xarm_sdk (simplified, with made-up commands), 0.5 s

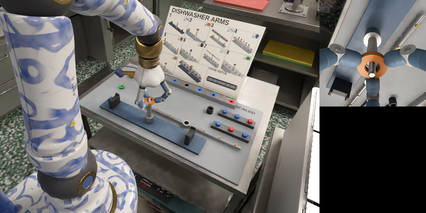R 400 24 115, 0 0 -100, 100 1 0, 30, tips 0 -23 132, 20 12 132, -19 11 132. Base. Camera -49 -270 598, 64 36 -68, 51 -86 3
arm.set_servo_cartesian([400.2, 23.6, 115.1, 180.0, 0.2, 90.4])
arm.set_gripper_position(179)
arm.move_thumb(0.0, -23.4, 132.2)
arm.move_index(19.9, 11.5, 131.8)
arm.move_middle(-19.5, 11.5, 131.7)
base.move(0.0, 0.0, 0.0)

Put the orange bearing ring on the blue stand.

arm.set_servo_cartesian([400.2, 23.9, 61.2, 179.9, 0.2, 90.5])
arm.set_gripper_position(91)
arm.move_thumb(0.0, -20.1, 130.9)
arm.move_index(15.9, 7.6, 128.8)
arm.move_middle(-16.0, 9.6, 130.2)
